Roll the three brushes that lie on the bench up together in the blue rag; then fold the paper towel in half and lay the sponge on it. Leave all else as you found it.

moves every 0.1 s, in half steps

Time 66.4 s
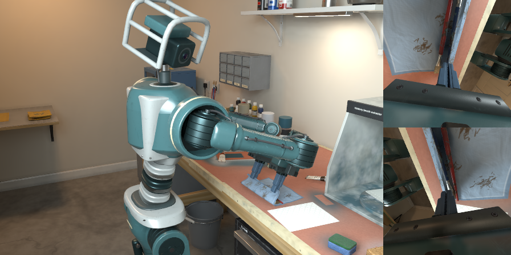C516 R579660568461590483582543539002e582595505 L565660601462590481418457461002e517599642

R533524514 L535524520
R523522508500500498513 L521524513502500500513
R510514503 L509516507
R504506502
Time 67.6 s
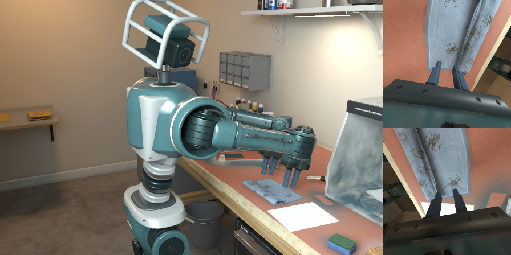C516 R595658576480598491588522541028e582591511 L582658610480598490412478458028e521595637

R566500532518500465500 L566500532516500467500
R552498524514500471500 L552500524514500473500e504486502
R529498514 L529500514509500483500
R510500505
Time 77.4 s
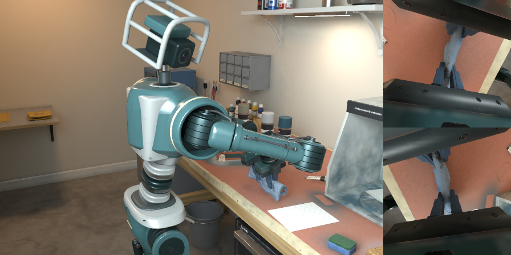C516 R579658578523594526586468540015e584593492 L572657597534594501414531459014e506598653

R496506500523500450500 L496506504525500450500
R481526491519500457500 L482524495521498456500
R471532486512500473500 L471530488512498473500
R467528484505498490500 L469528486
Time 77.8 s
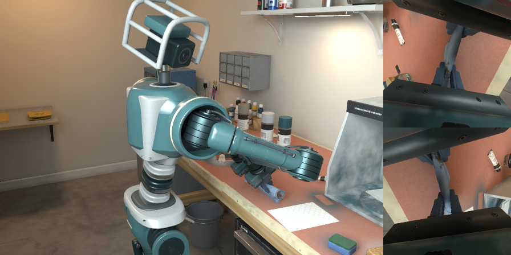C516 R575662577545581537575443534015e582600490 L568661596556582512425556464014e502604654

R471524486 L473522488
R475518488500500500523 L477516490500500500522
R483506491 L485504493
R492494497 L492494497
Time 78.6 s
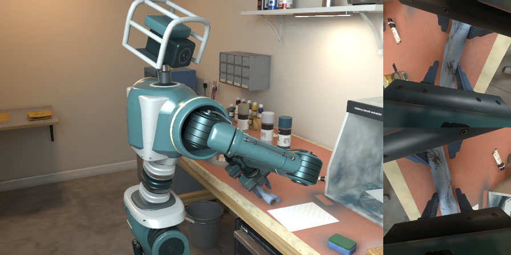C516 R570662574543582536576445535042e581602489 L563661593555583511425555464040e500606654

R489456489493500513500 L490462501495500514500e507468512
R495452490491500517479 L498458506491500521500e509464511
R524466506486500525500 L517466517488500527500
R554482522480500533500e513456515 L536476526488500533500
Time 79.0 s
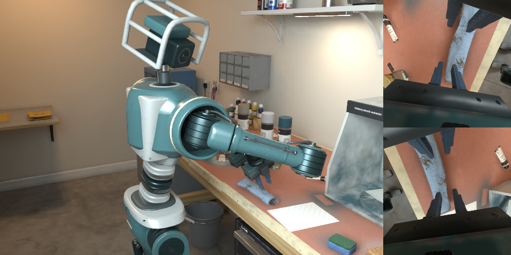C516 R572654574531590529582459539022e583595488 L564653596542591505417540460021e502599656

R573490535481500537500e510462529 L556488532487500537500
R577496539481500537500e507472542 L569496535485500539500
R575498539480500535500e502486558 L573498537485498537500
R573496537480500533500 L569498535484498535500
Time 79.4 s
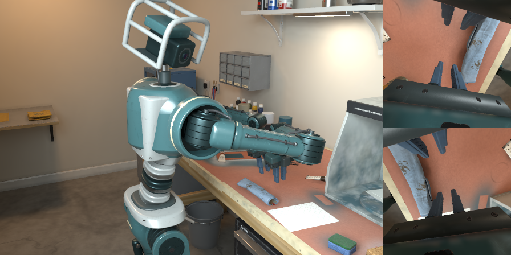C516 R586653581509598517589484543021e584589497 L576652602519598497411516457021e509593652

R562498532484500529500 L558498530488498531500
R550498525490500523500 L548498525490500525500
R527498512495502512500 L527498514495500512500
R510500503498502504500 L511500507498500504500
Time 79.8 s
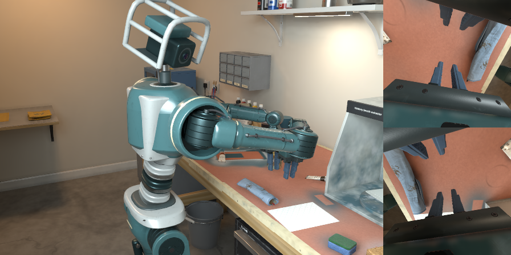C516 R596653586492599508590504543021e583589509 L586652607501599489410496457021e518592644

hold
hold
hold
hold
B500499499
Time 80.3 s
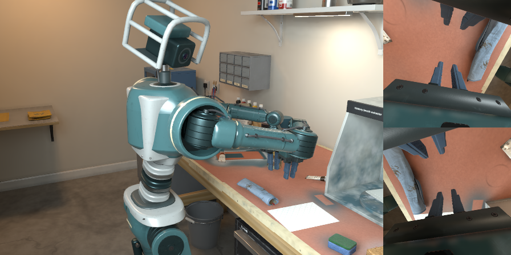C516 R596653586492599508590503543021e583589509 L586652607501599489410496457021e518592644

B500494498
B500488495
B501481492
B501476490
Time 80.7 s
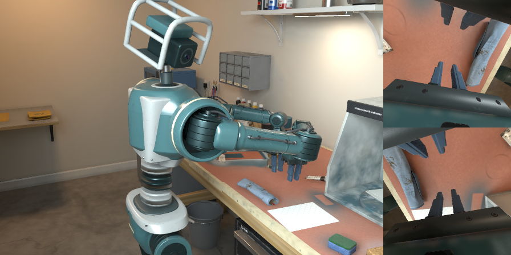C516 R600653579493599508591503541021e584589504 L590652600501599489409496458021e521592639

L500500498 B501471488
B500467487
B500465486
B500464485
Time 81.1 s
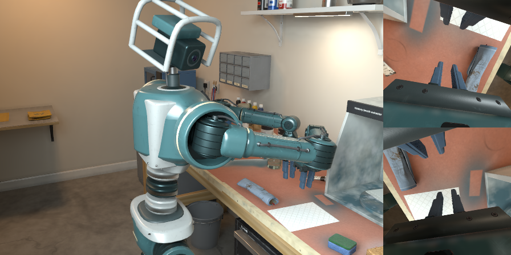C516 R607653562493599509593503538021e589589488 L598652583500599489408496462021e530592625

B501464485
B501465485
B501467487
B500471488
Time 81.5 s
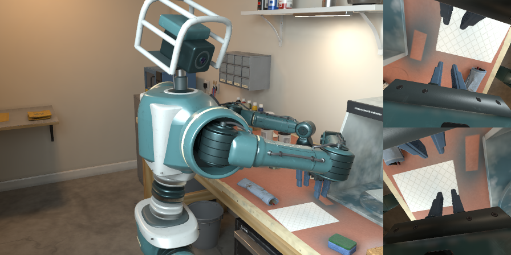C516 R614653543493599509594503534021e593589470 L607652565500599489406496466021e541592610

B500476490
B500482492
B500487495
hold
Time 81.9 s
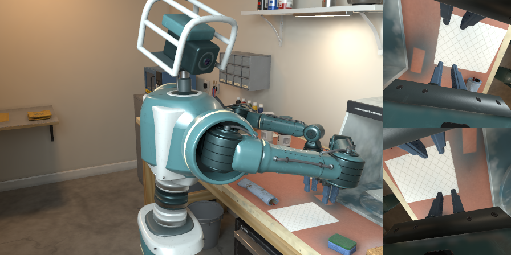C516 R618653534493599509595503532021e595589459 L610652556499599489406496467021e546592600

hold
hold
hold
hold
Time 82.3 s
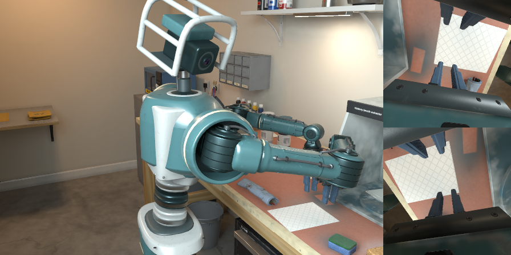C516 R617653534493599509595503532021e595589459 L610652556500599489406496467021e546592600

hold
R510520503 L512520503
R526546506 L531548508
R532566506500498500500 L537570507500498500500
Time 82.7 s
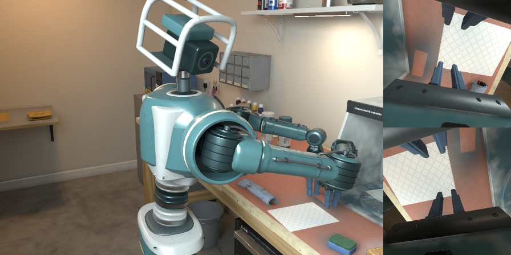C516 R621659535493599509595503532021e594591461 L614658557499599489406496467021e547594597

R528570504 L530572506
R516552503 L518552503
R506524502 L508526501
R502508502 L502508500
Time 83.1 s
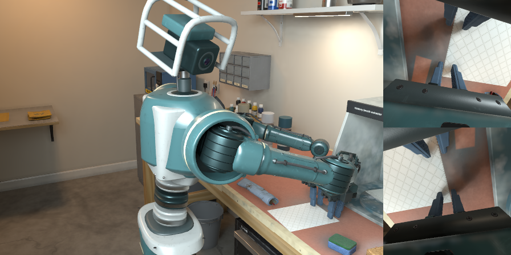C516 R624668535493599509594503533021e592596466 L617667558500599489406496467021e549599591

R500506500 L500506500
R500506500 L500506500
R498506500500500500495 L500508500500500500495
R498508500 L498508498
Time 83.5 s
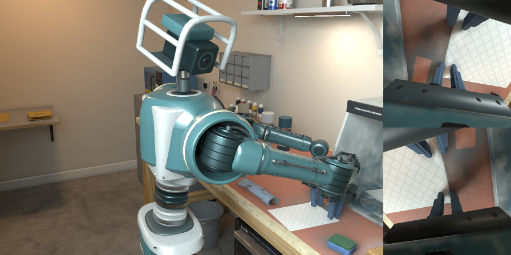C516 R623669535494599509594503533016e592597466 L617667558500599489406497467016e549599591

R498508500500500500495 L494508498500500500493
R496508498 L494508496
R496508498500500500497 L496508498500500500497
R494508498 L494508498
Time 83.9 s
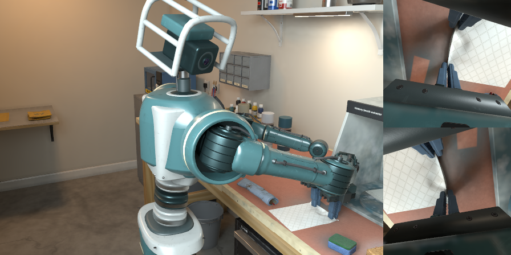C516 R623669535494599509594502533007e592597465 L616667557501599490406497467004e548599591

R494508498500502500495 L494508498500500502495
R494508496 L492508499
R494508496 L494508498
hold
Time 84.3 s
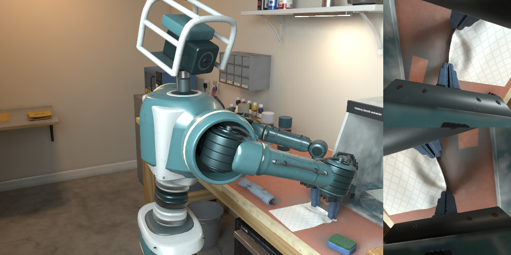C516 R622668535495599510595502532002e592597464 L616667557500599490406497467002e548599592

hold
L496508500
hold
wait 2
R496490496500498496500 L496490502502500494500
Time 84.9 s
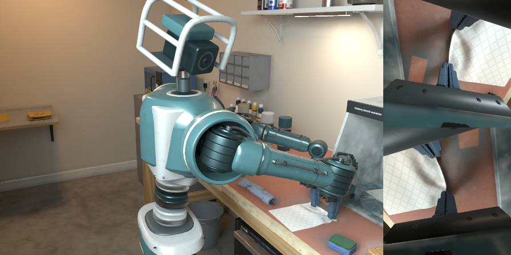C516 R622668535495599510595502532002e592597464 L615667557500599490406497467002e548599592

R494470496501498490500 L492470503503500488500
R494446496505500484500 L490446503507500481500
R489434493506500478500 L486434501508500475500
R479432487510498465500 L476432496514500465500
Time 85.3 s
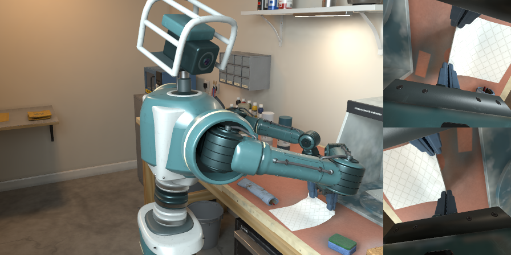C516 R620657534508599514594487533002e594593456 L613656557516599495407514467001e544596601

R467436484513500455500 L463438491517500457500
R453446481517500451500 L451446487519500453500
R444458478517500451500 L443458484517500453500
R438476474515500453500 L437476482517498453500
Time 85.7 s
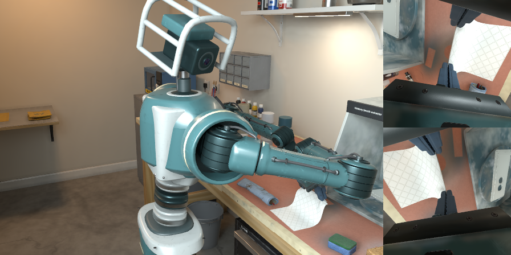C516 R609647530541588525583453530002e595588443 L603646553548587506417548471002e537593612

R434490474515500453500e494516476 L430492479517498455500e479516515
R432508473515502457500e491530491 L430508479515498457500
R434520474513502461500 L432520479515498461500
R440534476512502465500 L439534482514498465500
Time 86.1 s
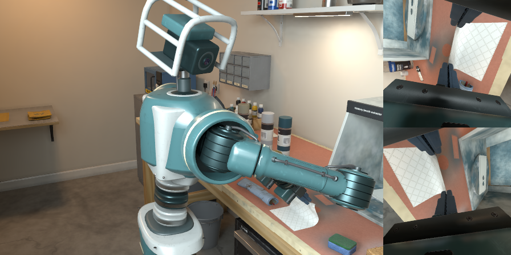C516 R595648525564569534566428523002e593594440 L588648548572568514435573477002e533599613

R446544480510500467500 L445542484514500469500
R455552481510500467500 L453550485512500469500
R459554483510502469500 L457554489512498471500
R467554484508502475500 L465554490508498477500
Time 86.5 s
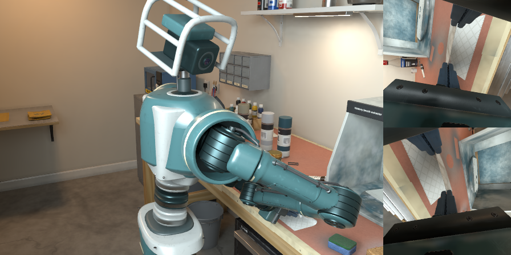C516 R585658522577551539549414517002e589607443 L579658545584550519452586483002e531611608

R475550488505500482500e481542517 L476550494507498483500e494538474
R485540491 L484540497
R494528496500502496510 L492530501504500498510
R500514498 L498514502
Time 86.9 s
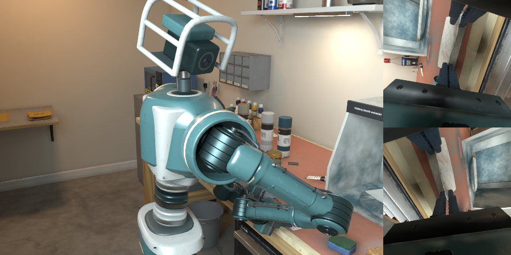C516 R583665521580545539543411515011e586614446 L576665544587545520457589485006e530616604

R502502500498500500500 L502500502
R502498500
R500498500 L500498500
R490490495498500504500 L488492497498500504500
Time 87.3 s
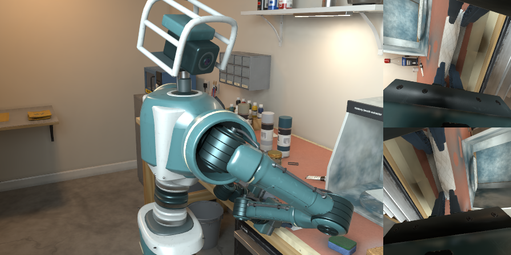C516 R583664520580546539544412516012e586613445 L576664544587545520457589485012e530616605

R479482489495500512497 L476484496495500512497
R481480487492500525500 L476480498492498525500
R489482491487502537500 L486480501489498537500
R502486496483502545500e519456479 L498484504485500545500e502460530
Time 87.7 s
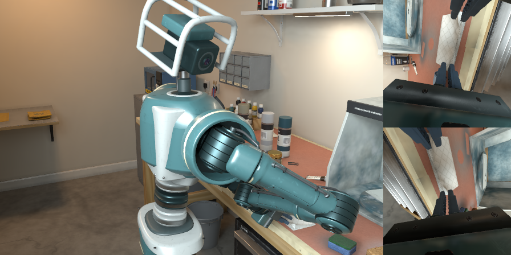C516 R580660518569564534561424522008e587610442 L572660544576563517440577479007e529614608

R508488499483500547500e521448479 L506488506483502547500e504452532
R512494499483500549500 L511494507483500549500
R512500499481500551500 L511500507483500551500
R514510501481500551500 L511510507481500551500
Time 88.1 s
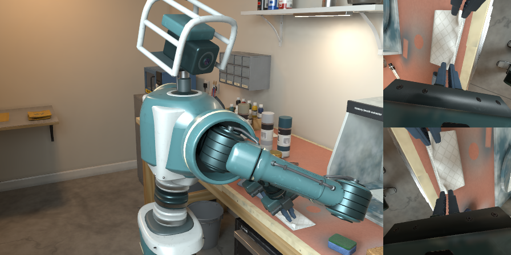C516 R582659518541588525583453530008e591600438 L574659545549587507417548471007e530605613

R514520501483500549500 L511520509481500549500
R512530501485500545500 L509530507483500545500
R508534499487500541500 L506534504485500539500
R502532500490500531500 L502532502490500529500
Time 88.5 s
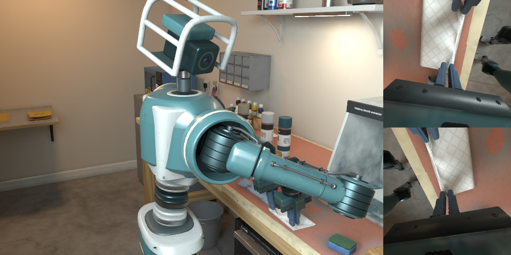C516 R585665519512598515593483533008e592598437 L576665546520598496407518467007e530602614

R498526498493500519500 L500526500493500517500
R498516498 L496516498497500508500
hold
hold
hold
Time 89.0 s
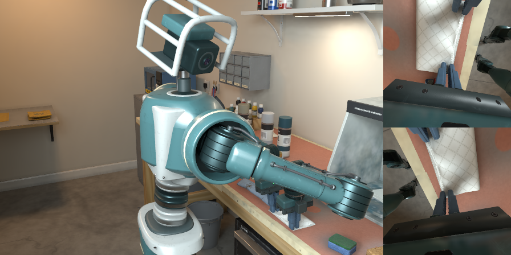C516 R584668518507599513594489533007e591599438 L576667546515599494406512467007e530603614

R502474496500500502500 L498480504
R507448489498500504540 L497454510500500502540
R528434472496498504540e508452471 L490434529502500500540
R547442451492496505540 L479430546504500496540
